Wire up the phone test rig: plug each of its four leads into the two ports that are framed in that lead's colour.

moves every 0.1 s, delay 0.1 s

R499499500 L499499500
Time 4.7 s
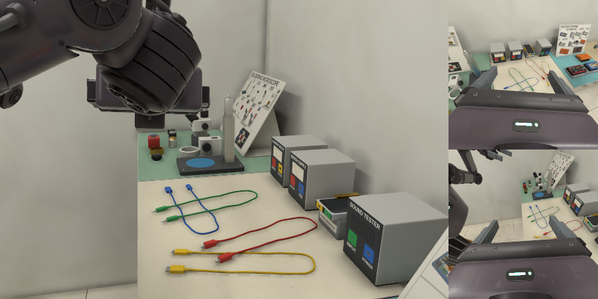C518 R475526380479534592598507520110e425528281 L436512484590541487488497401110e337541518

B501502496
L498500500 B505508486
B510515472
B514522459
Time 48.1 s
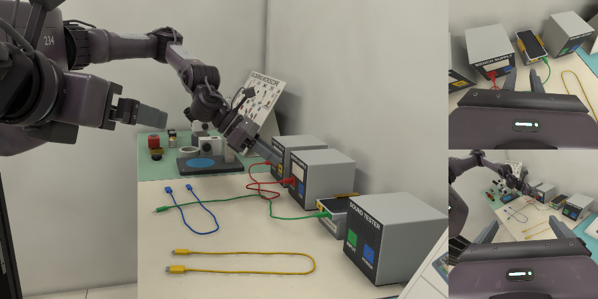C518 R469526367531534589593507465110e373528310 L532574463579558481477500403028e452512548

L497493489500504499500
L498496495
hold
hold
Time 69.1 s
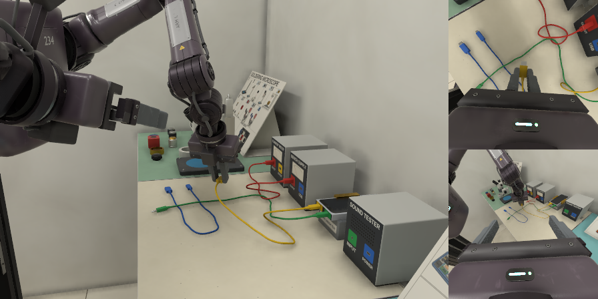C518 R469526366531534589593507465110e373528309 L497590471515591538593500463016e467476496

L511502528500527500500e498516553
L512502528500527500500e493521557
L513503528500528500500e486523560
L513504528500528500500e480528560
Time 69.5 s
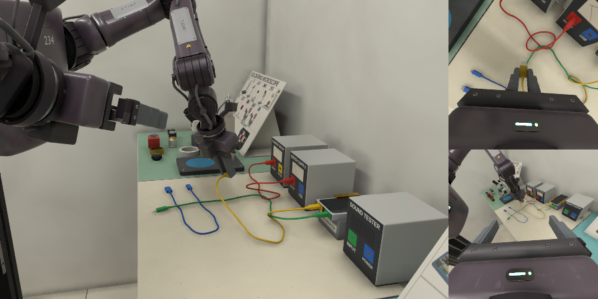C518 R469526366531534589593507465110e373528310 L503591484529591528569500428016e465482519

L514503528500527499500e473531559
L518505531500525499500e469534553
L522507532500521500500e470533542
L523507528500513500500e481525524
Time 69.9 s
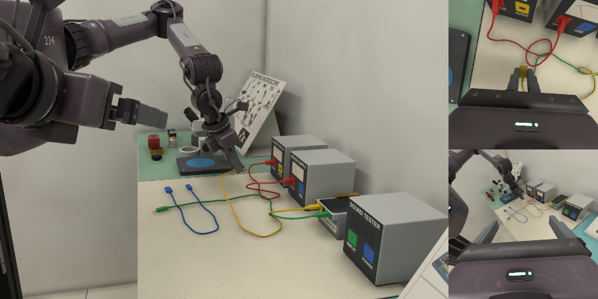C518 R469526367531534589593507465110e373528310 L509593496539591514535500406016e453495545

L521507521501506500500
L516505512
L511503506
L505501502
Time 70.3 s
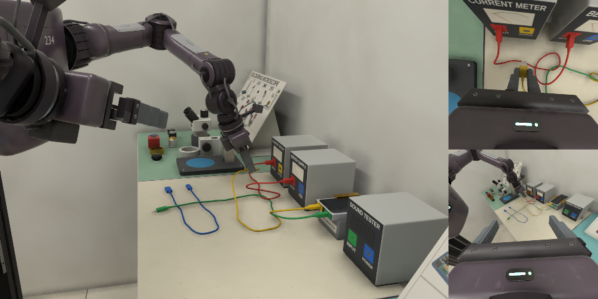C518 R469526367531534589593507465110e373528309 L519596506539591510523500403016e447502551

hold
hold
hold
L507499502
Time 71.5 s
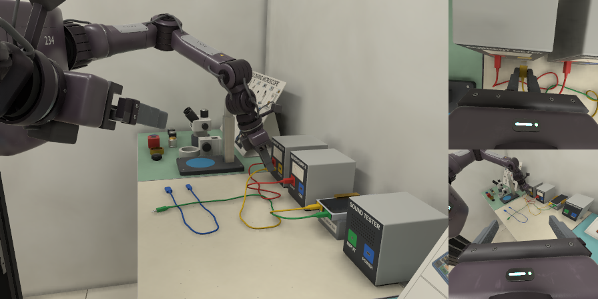C518 R469526367531534589593507465110e373528310 L532597509540591509523500403016e453502547

L506499503
L506499503
L507499503
L509499503
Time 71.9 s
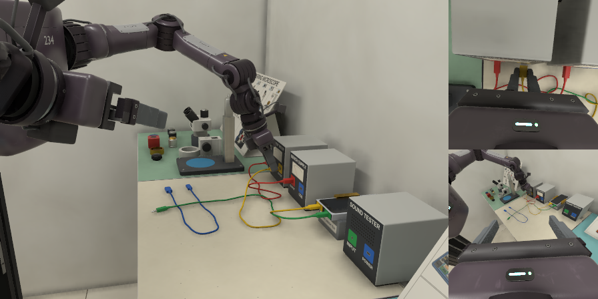C518 R468526366531534589593507465110e373528310 L534597510539591509523500403016e453502546

L511499503
L511499503
L512499504
L513499504
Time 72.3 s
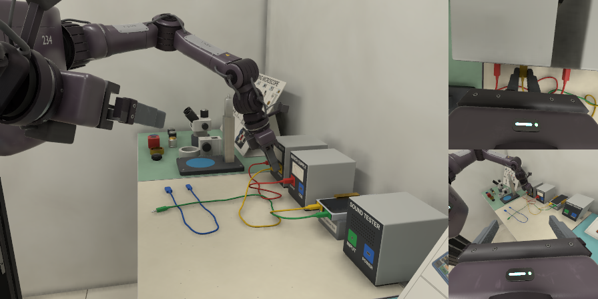C518 R468526366531534589594507465110e373528309 L535597510538592509523500403016e455502544

hold
hold
L507499503
L502499502
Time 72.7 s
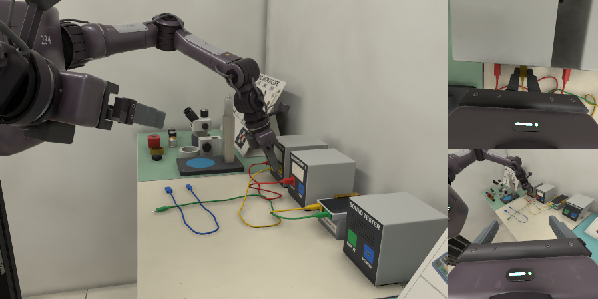C518 R468526366531534589593507465110e373527309 L535597510538592509523500403016e455503544

L499499501
L497499500
hold
hold
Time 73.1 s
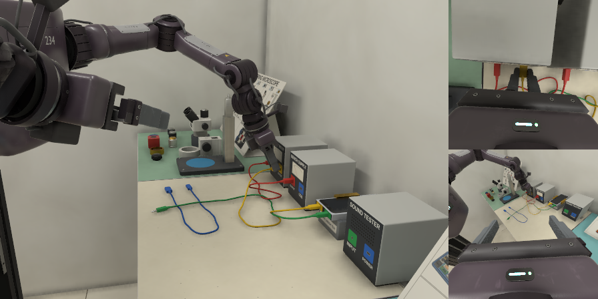C518 R469526367531534589593507465110e373528309 L535597510540591509523500403016e454503546

hold
hold
L497499500500500500513
hold
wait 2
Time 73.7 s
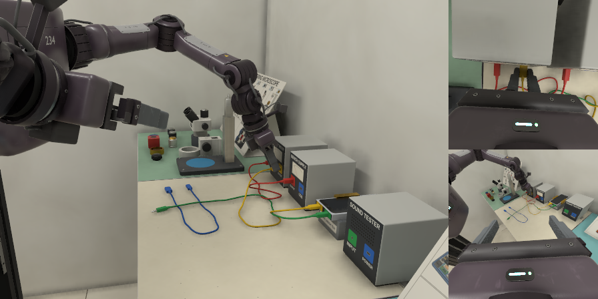C518 R469526367531534589593507465110e373528310 L535597510540591509523500403016e453503546

hold
hold
L499499501
L496494500
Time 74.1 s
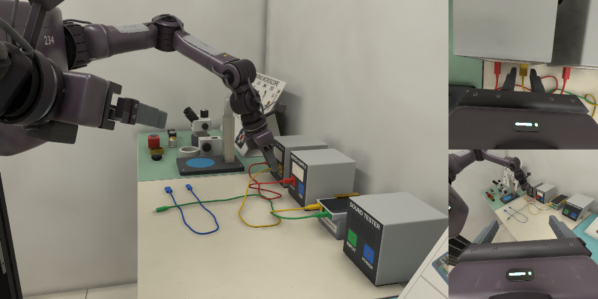C518 R469526367531534589593507465110e373528310 L535597510540591509523500403029e453503546

L491486498e496494503
L480478493500504499500e489490509
L470474488500509500500
L468477487500517500500
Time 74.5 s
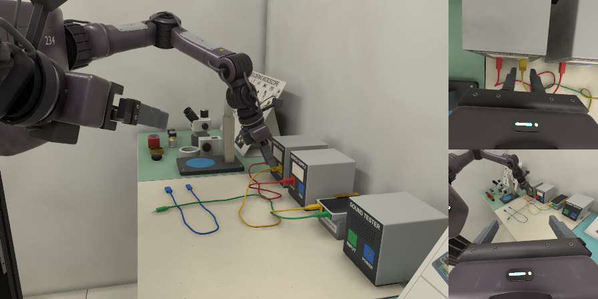C518 R469526367531534589593507465110e373528310 L529590507541591507518500402029e448499550

L471483487500525500497
L474489487500528501500
L476492488499529501500
L476493488499529500500
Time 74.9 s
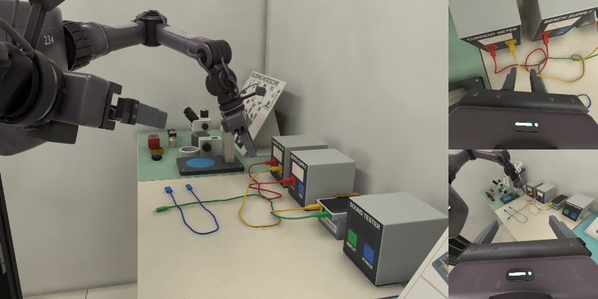C518 R469526367531534589593507465110e373528310 L518583502541591494487500401028e439500557

L476494487500529500500
L476495487500529500500
L476496487500529500500
L475497487500529500500
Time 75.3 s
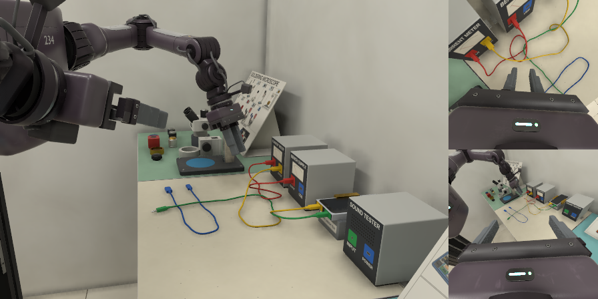C518 R469526367531534589593507465110e373528309 L507581496534591477445500417026e430503562

L475498487499529500500
L476499487497528499500
L476500487496528498500
L476501487494528497500
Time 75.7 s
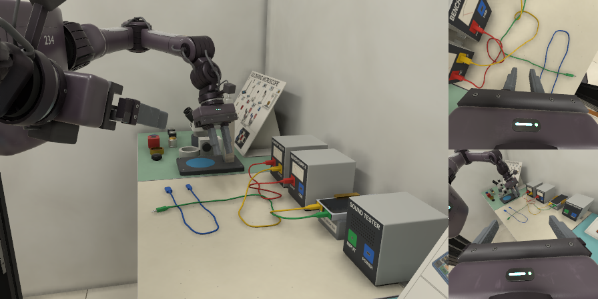C518 R469526367531534589593507465110e373528309 L497580489522590463414499448026e426505564

L477502486493528498500
L477503486492528499500
L477504487492528499500
L478504487492528500500
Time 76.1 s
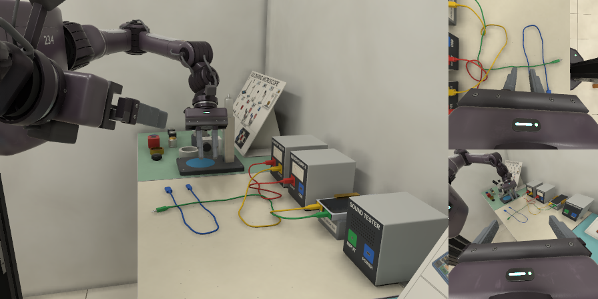C518 R469526367531534589593507465110e373528309 L486581482502584446400499495026e425507564

L477505487493528501500
L477507487493527502500e525491488
L478508487493527503500
L479508487493528503500
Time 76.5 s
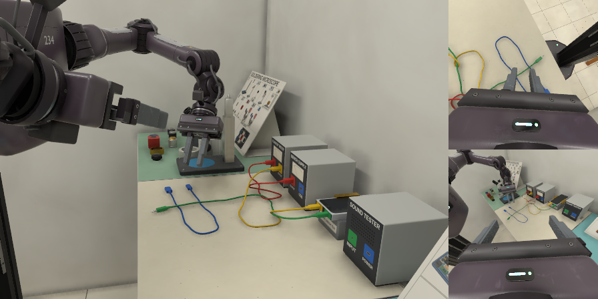C518 R469526367531534589593507465110e373528309 L476584476476577441407499537026e436504559

L479510488493528504500
L479513488494527505500
L480515488495526505500e540495464
L481518489495522505500e537489458
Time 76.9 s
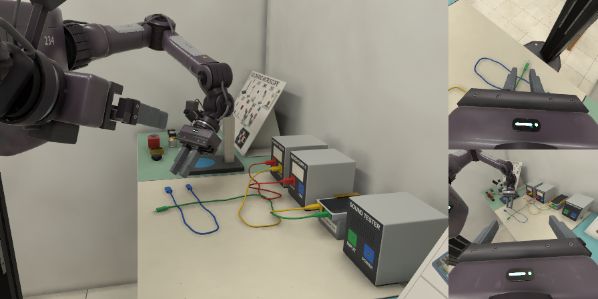C518 R469526367531534589593507465110e373528309 L468588471451570448427499568026e448502550

L484520491496516505500e531487459
L489518495498509503500e520494471
L493514498499504501500e510503486
L496508500e504504494
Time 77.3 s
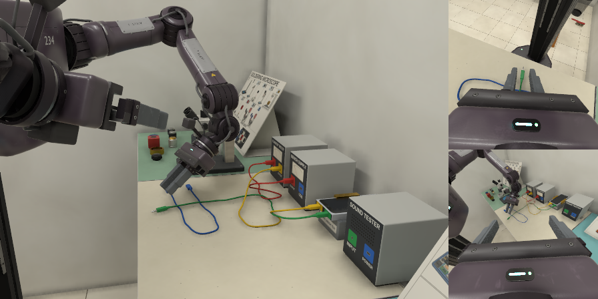C518 R469526366531534589593507465110e373528310 L462597466434563459447499585026e462498535

Le502500496
hold
hold
L497504499500501500500
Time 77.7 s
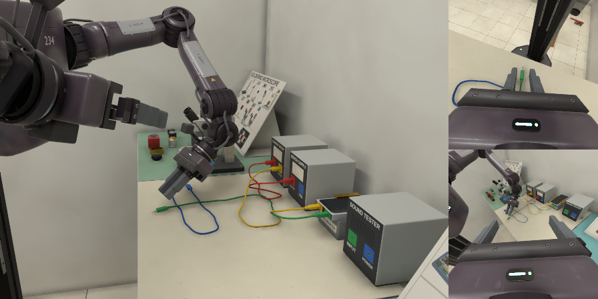C518 R469526367531534589593507465110e373528309 L461599466434563460448500585026e463498533

L494509497500502500500
L494515497500503500500
L496519499499503500500e509508486
L498516500e507505488
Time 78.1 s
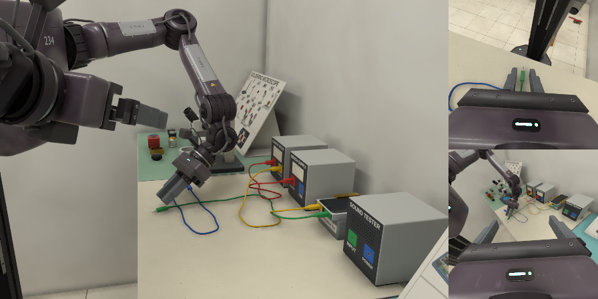C518 R469526367531534589593507465110e373528309 L459604465432563462451500587026e466501529

L498509500
L499504501
hold
L499501501500500499474
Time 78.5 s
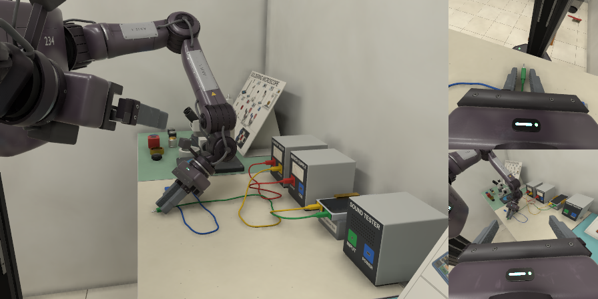C518 R469526366531534589593507465110e373528309 L459608465432562462452500588026e467502528

hold
hold
hold
hold
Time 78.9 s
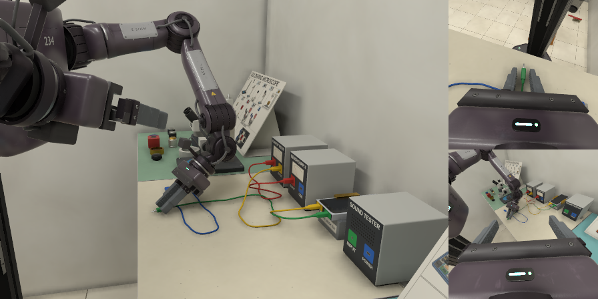C518 R469526367531534589593507465110e373528309 L459608465432563462452500588020e467502528

hold
hold
L500501500
hold
hold
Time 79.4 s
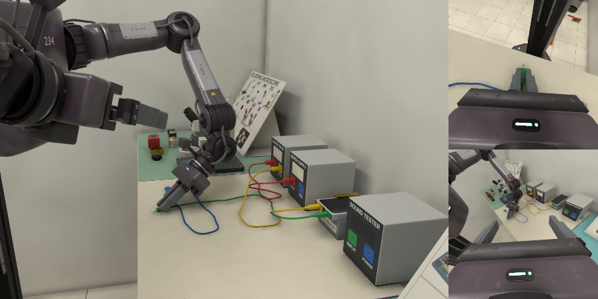C518 R469526367531534589593507465110e373528309 L459608465432563462452500588009e467502528

L500493500
L503484498500499500500
L510474491500494500500
L518469485500489500500
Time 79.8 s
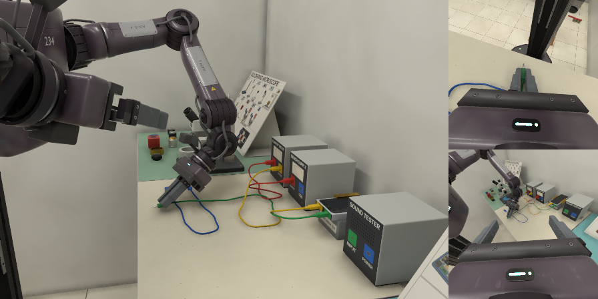C518 R469526366531534589593507465110e373528309 L460603464433563461450500587009e466500529

L523474482500481500500
L524482480499475500500
L523488481499472500500
L524490482500472500500
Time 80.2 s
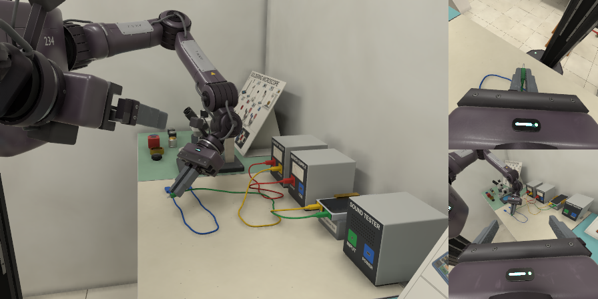C518 R469526366531534589593507465110e373528309 L471593455448563442426500567009e460500538

L524492482500472500500
L523494482499472500500
L523495482499471500500
L524496482500471500500
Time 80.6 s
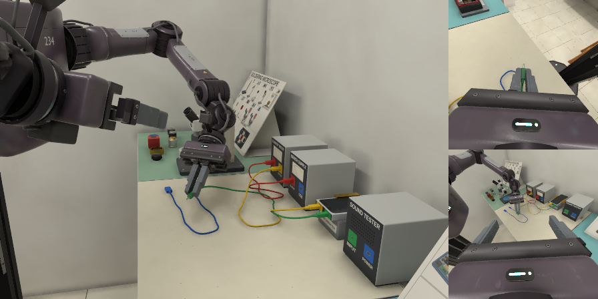C518 R469526367531534589593507465110e373528309 L482590447477563426405500530009e451507548

L524496482500472499500
L524497481500472499500e501507500
L525498481500472500500e507505494
L524499482499472500500e510506491
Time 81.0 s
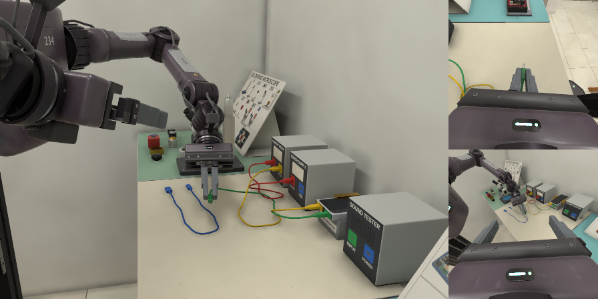C518 R469526367531534589593507465110e373528309 L495589438514563424402500481009e450511550

L524499482499472499500
L524500483500472499500
L524500483500472500500
L525500483500472500500
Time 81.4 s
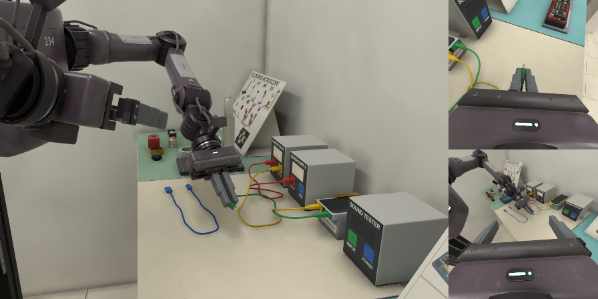C518 R469526367531534589593507465110e373528309 L505589431542562434416500446009e454514545

L525501483501472500500
L525502484501472500500
L525502484501472499500
L526502484500472499500
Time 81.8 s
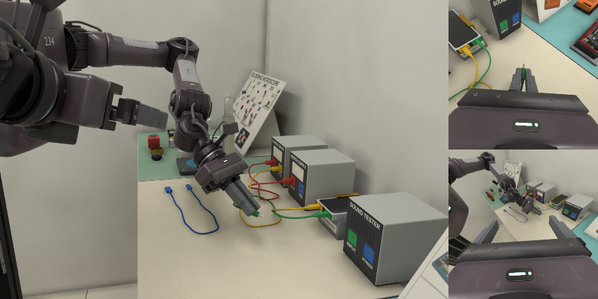C518 R469526366531534589593507465110e373528309 L517589424565563458446500416009e465518530

L526502485500472500500
L526503486500472500500
L527503487500472500500
L528504487501472500500
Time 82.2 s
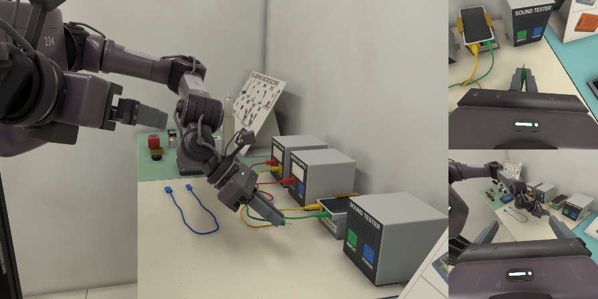C518 R469526366531534589593507465110e373528309 L529591417577562489486499401009e472530507

L530506487501475500500
L532508488501480500500
L531508493500487500500
L528506496500494500500
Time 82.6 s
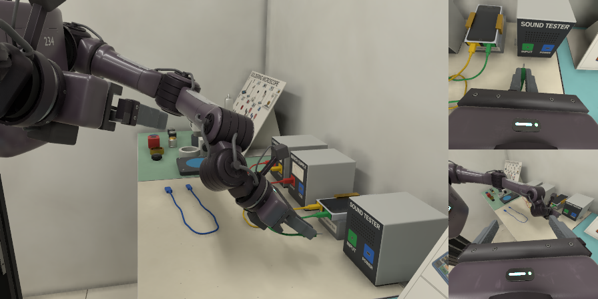C518 R469526366531534589593507465110e373528309 L545594411576563518523500403009e469537476

L522504500
L514502502
L507501502
hold
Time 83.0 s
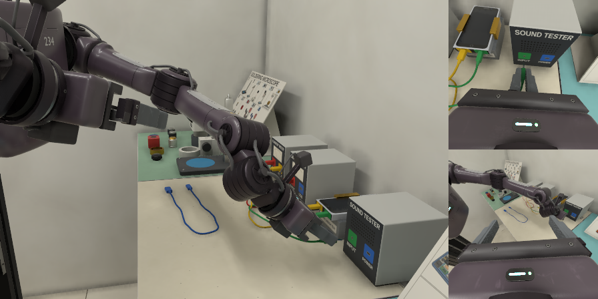C518 R469526367531534589593507465110e373528310 L552596411576563519524501403009e469535471

L499498501
hold
hold
L502499502
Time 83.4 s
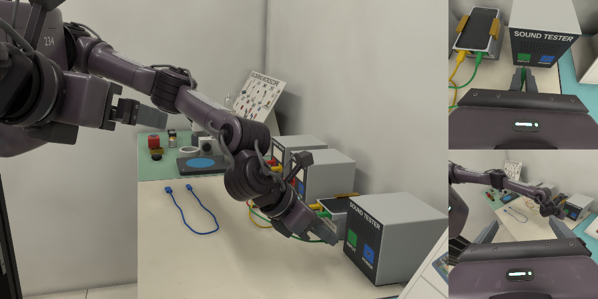C518 R469526366531534589593507465110e373528309 L552596411576563519524501403009e469534471

L506499503499499500500
L507498503
L507498503
L507499503
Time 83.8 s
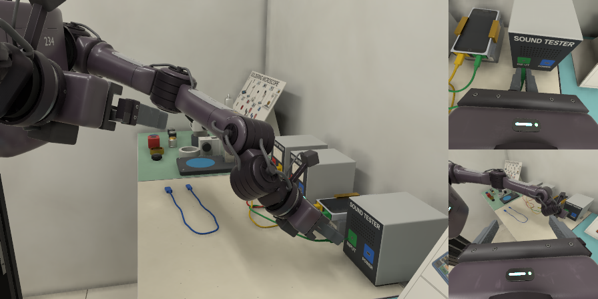C518 R469526366531534589593507465110e373528310 L555596412575563519524500403009e468534470

L506499503
L505499503
L505499503
L507499503
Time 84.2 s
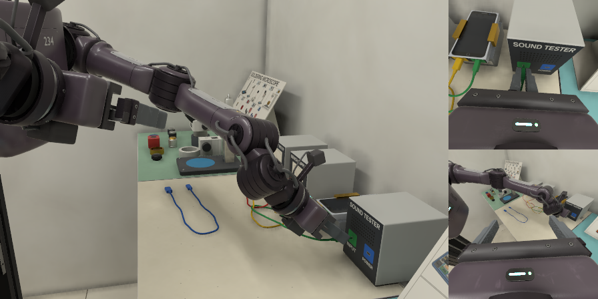C518 R468526367531534589593507465110e373528310 L558596412575563519524500403009e468533469

L509499504
L509499504
L512499504
L514499505
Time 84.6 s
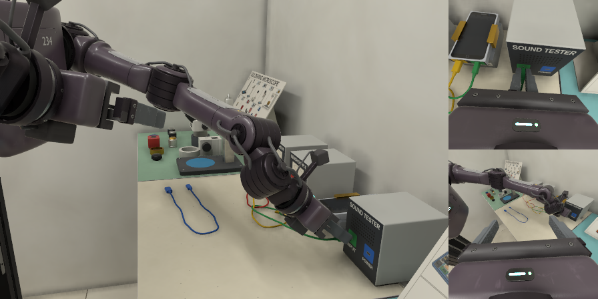C518 R468526367531534589593507465110e373528309 L559596413575564519524501403009e468532467

L517499505
hold
hold
hold
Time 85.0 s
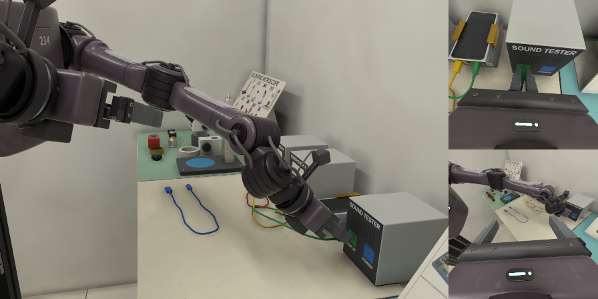C518 R467526367531534589593507465110e373528309 L559596413574565520524502403009e467532465

L518499506
L519499506
L521499506
L522499506
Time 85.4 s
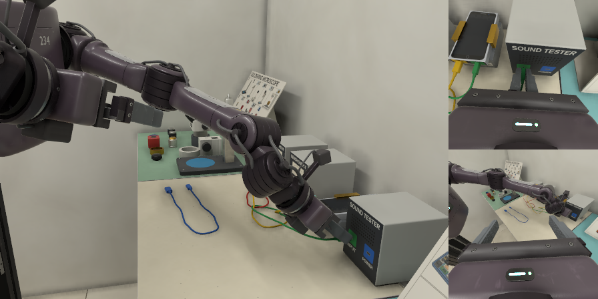C518 R467526367531534589593506465110e374528309 L559596413573565520524502403009e467532464

hold
hold
L519499506
hold
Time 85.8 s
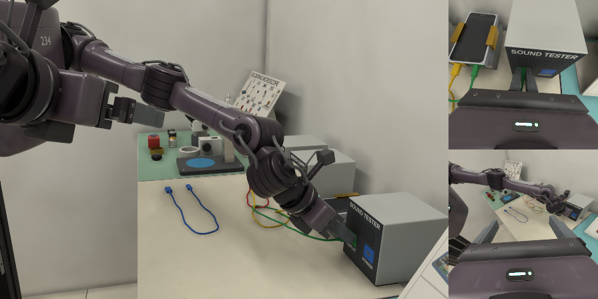C518 R468526367531534589593507465110e374528309 L561596413573565520525502403009e466532463

L514498505
L509498504
L504498502
L500498502
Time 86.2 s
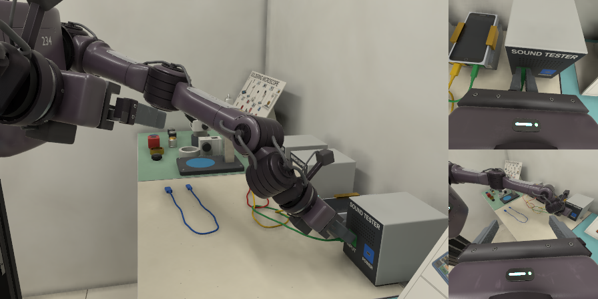C518 R469526366531534589593507465110e374528309 L561596413574564519525501403009e467532465

L498498501
L498498501
hold
hold
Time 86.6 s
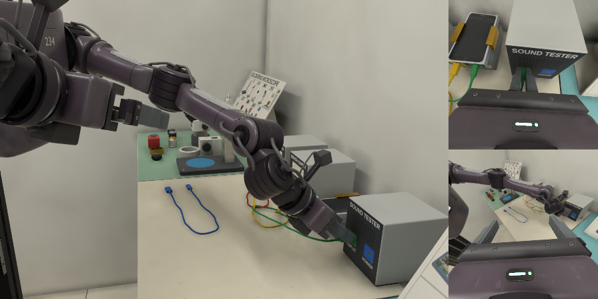C518 R469526366531534589593507465110e374528309 L561596413575563519525500403009e468532467

hold
L497498501500500499513
hold
L497498501
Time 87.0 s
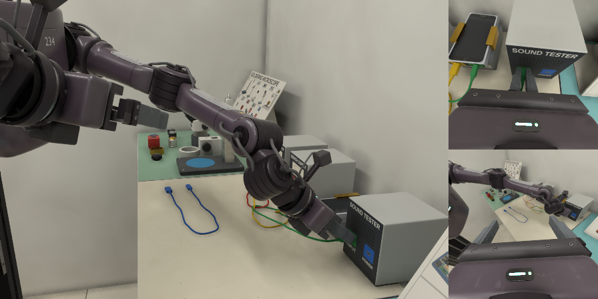C518 R469526366531534589593507465110e373528310 L561596413576563519525500403009e468532467

hold
hold
hold
R501501501 L499499502
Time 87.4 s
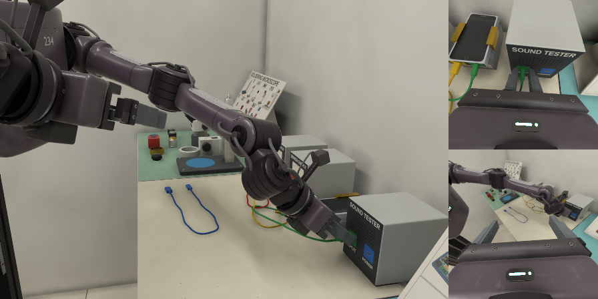C518 R468526366531534589593507465110e373528310 L560596413576562519524500403022e468532468

R503507502 L496493501
R507514503 L491485500500501501500
R514526505500503500500 L484476498500506500500
R520538506500508500500 L479469496500513498500
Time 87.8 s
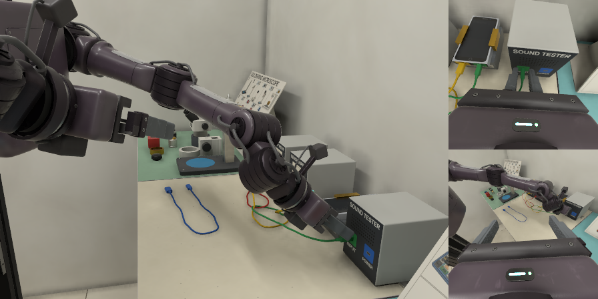C518 R473533367532534589593507464110e374528309 L557590412576563516520500402022e470531473

R524545508500515500500 L477468497500520497500
R527548508500520500500 L477470497500525497506
R527549508500523500500 L479475498500525497500
R526548506499523499500 L482480498500521498500
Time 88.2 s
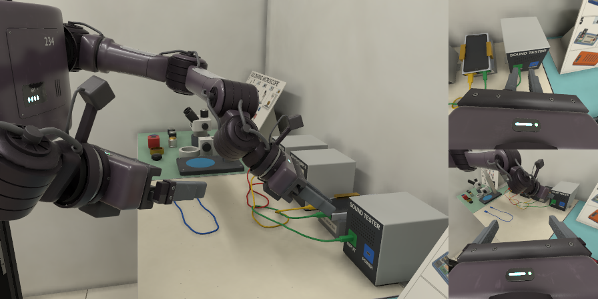C518 R485554371554534577580507440110e370535312 L547577410580559489487500401022e475524494

R523542505499520499500 L486485498500514499500
R519534504500515500500e505505501 L490489498499508499500
R514524503500509500500e509501498 L494494499
R508515502500504500500
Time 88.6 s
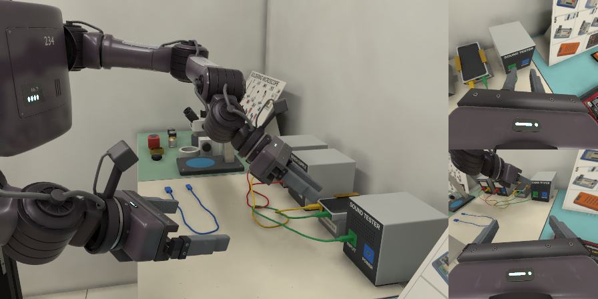C518 R493569372569534564565507425110e369538314 L543572409579557477473500404028e475520501

R503507502500502500500 L499499501
hold
hold
hold
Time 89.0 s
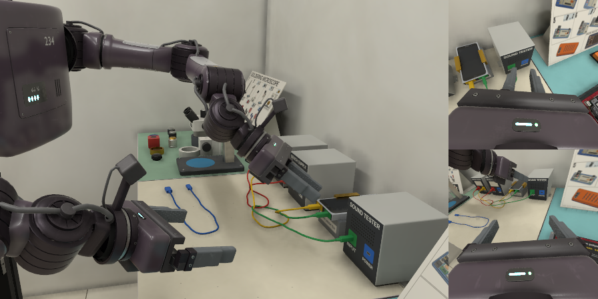C518 R495572373571534562563507423110e371538313 L543572409579557477473499404028e475520502

hold
hold
hold
R499498501
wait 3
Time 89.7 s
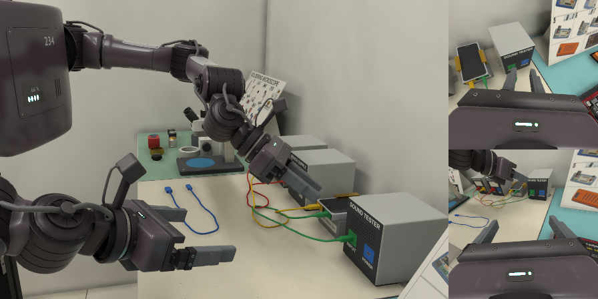C518 R495572373571534562563507423110e371538313 L543572409579557477473499404028e475520502

B499503504
B493511516
R498498503 L499499503500500500500 B484522533
B475532548
